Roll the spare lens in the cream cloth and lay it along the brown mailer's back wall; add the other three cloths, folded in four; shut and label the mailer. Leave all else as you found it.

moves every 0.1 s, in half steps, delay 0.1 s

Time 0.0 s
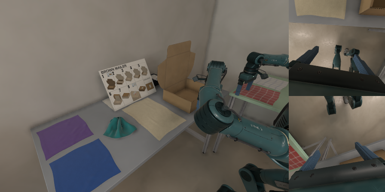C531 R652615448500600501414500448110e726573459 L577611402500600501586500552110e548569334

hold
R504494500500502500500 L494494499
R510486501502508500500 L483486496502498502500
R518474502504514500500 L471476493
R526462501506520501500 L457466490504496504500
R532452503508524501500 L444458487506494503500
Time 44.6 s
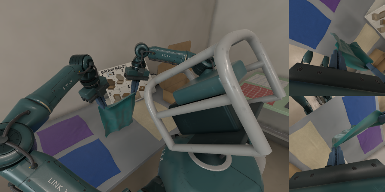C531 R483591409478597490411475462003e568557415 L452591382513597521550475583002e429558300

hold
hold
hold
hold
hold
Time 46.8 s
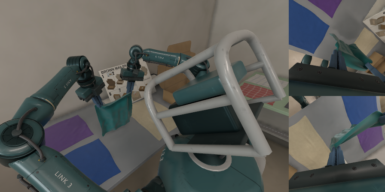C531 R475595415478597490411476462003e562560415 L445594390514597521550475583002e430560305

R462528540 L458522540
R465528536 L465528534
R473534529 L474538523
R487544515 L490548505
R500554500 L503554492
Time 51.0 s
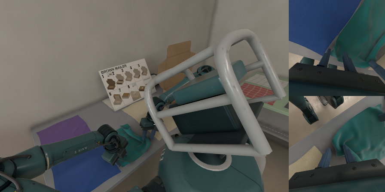C531 R500650388478597490411476462038e577574423 L469650357512597520550476583038e418574290

R523434506502494496500 L490434481496506504500
R529430509503488492500e531472485 L486432479492512505500
R533436513507482487500 L484436480489518507500e510472483
R534436515509480485500 L482438480487520511500e513468491
R536438516509478485500 L482438482487522511500e514470495
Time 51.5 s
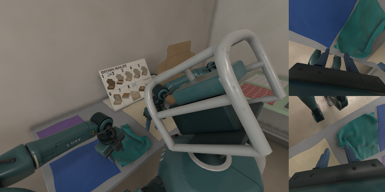C531 R507633391484598492413482454046e586568420 L466633352510598514558482579046e419568282

R534440517509478485500 L480440482487522511500
R534440515509478485500 L480440482487522511500
R525452512507482487500 L484454485489518509500
R519468508505488491500 L491470489493512507500
R509486505 L495484494
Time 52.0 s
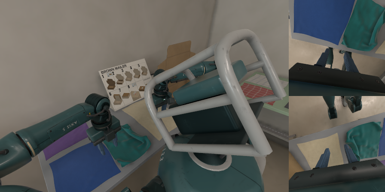C531 R516617395498600499423497436046e589563417 L461617347502600502574498567046e422561281

R502496502
R500500500500500498500 L498500500498500500500
hold
L500502500
hold
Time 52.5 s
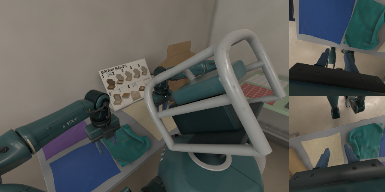C531 R517615395500600500424500435046e589562417 L460615346500600500576500565046e423561281

hold
hold
B500498500
B501495500
B501493500
B501490500
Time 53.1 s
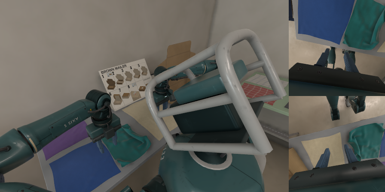C531 R518615396500600500424500435046e590562418 L461615347500600500576500565046e423561282

R500500500 B501488500
B502486500
B502484500
B503481500
B503479500
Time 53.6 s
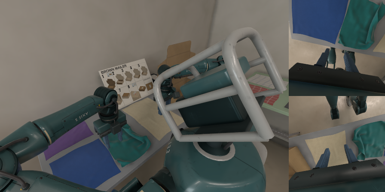C531 R523615402500600500424500435046e595562423 L466615353500600500576500565046e428561287

B503477500
B503475500
B503473500
B503472501
B504470501
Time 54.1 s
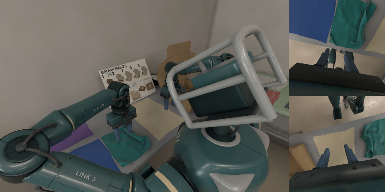C531 R532615412500600500424500435046e603562433 L476615363500600500576500565046e437561297

B504468500
B504467500
B504466500
B505465500
B505464500
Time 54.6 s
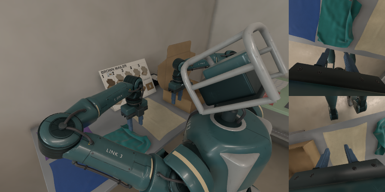C531 R544615426500600500424500434046e615562446 L488615377500600500576500565046e449561310

B505462500
B505462500
B505461500
B505461500
B505461500
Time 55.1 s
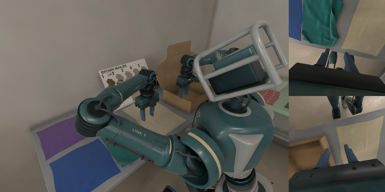C531 R558615442500600500424500434046e629562462 L502615393500600500576500565046e463561326

B505461500
B505461501
B505461501
B505461500
B505462500
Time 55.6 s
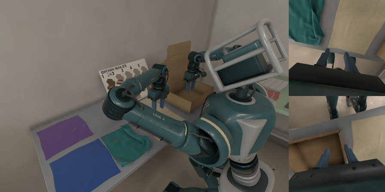C531 R573615458500600500425500434046e644562479 L516615409500600500575500566046e478561342

B504463500
B504464500
B505464500
B505465500
B504467500
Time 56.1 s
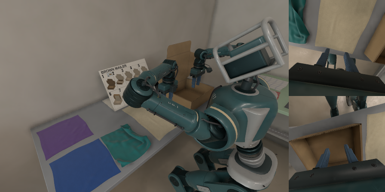C531 R587615474500600500425500434046e658562494 L530615425500600500576500566046e492561358

B504468500
B504470500
B504471500
B503473500
B503475500
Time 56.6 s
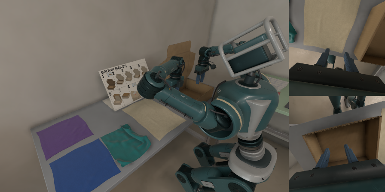C531 R598615487500600500425500434046e669562508 L542615438500600500576500566046e503561371

B503477501
B503478501
B502481500
B502483500
B502485500
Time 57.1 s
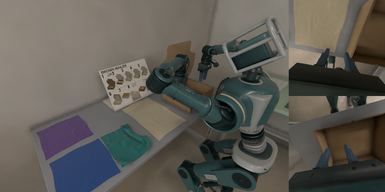C531 R606615496500600500425500434046e678562517 L550615447500600500575500566046e512561381

B502487500
B501490500
B501493500
B501495500
B500497500
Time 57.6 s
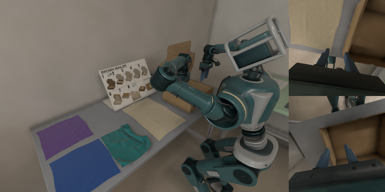C531 R610615500500600500425500434046e682562522 L554615451500600500575500566046e516561386

hold
hold
hold
hold
hold
R507498511500500502503
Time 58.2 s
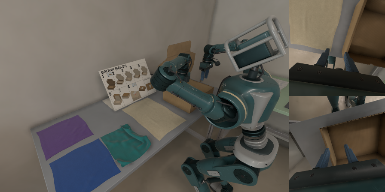C531 R610615501500600500425500434046e683562522 L554615451500600500575500566046e517561386

R517498524500500504510
R528496537501502506500
R537494549501502508508
R544492560499502510500
R549492569499502510508e569540489
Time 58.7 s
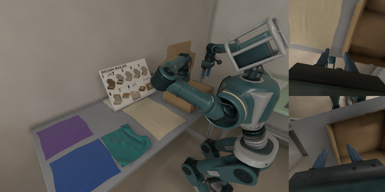C531 R616614509495600500424497435064e692568523 L554615451500600500575500566046e517561386

R551492571501502510500
R551492571501502510509
R551492571501502510500
R549492571501502510509
R545492572501502510500
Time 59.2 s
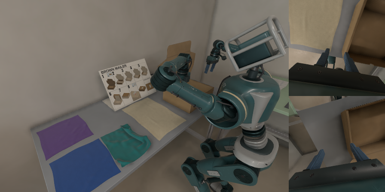C531 R630612528485599500424488436081e710580520 L554615451500600500575500566046e517561386

R535494573501504512500
R510500575501502512500
R479506574499502514500e487490507
R459508576501502514500
R451508577502502516500
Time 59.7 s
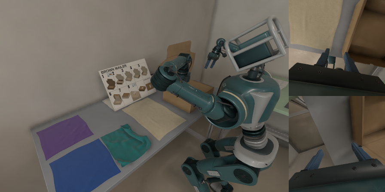C531 R635611549473596499425478438090e713585518 L554615451500600500575500566046e517561386

R448512578502500516500
R449510575502500516500
R455508569501502514500
R460508558501502512500
R468506543501500510500
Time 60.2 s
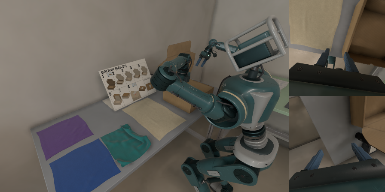C531 R621613570460592499428468438090e701581524 L554615451500600500575500566046e517561386

R477502528501500508500e475492509
R487500515
hold
R498500500
hold
hold
